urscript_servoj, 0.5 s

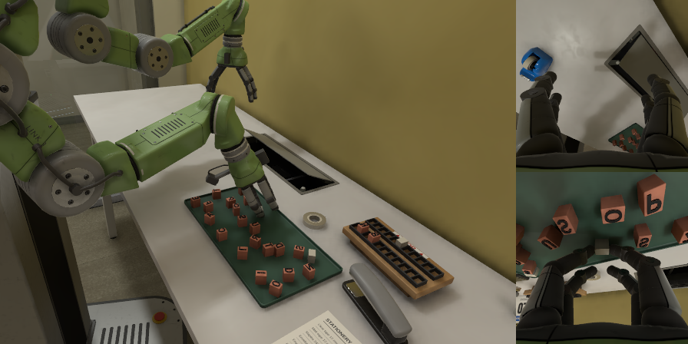R joints -36 -35 47 89 12 -96 -22, 426 -39 33, 46 -3 -89, 5 100 0, 17, tips 18 -16 147, 18 17 147, -18 15 146, -18 -16 146. L joints 34 -19 78 57 112 158 -133, 409 422 162, 0 0 -100, 87 -50 0, 126, tips 18 74 147, 18 -74 147, -18 -74 147, -18 74 147. Torso joints 689. Base. Camera 233 -716 504, 21 85 -48, 98 -21 6
servoj([-0.6240, -0.6037, 0.8242, 1.5538, 0.2060, -1.6753, -0.3913]) # right
rq_move(220) # right
set_thumb([0.018, -0.016, 0.147]) # right
set_index([0.018, 0.017, 0.147]) # right
set_middle([-0.018, 0.015, 0.146]) # right
set_ring([-0.018, -0.016, 0.146]) # right
servoj([0.5979, -0.3358, 1.3690, 0.9967, 1.9477, 2.7507, -2.3174]) # left
rq_move(0) # left
set_thumb([0.018, 0.074, 0.147]) # left
set_index([0.018, -0.074, 0.147]) # left
set_middle([-0.018, -0.074, 0.147]) # left
set_ring([-0.018, 0.074, 0.147]) # left
set_torso([0.689])
set_base([0.000, 0.000, 0.0000])

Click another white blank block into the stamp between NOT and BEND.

servoj([-0.6236, -0.6123, 0.8422, 1.5654, 0.2184, -1.7016, -0.3869]) # right
rq_move(253) # right
set_thumb([0.018, -0.009, 0.144]) # right
set_index([0.018, 0.007, 0.143]) # right
set_middle([-0.018, 0.007, 0.143]) # right
set_ring([-0.018, -0.008, 0.143]) # right
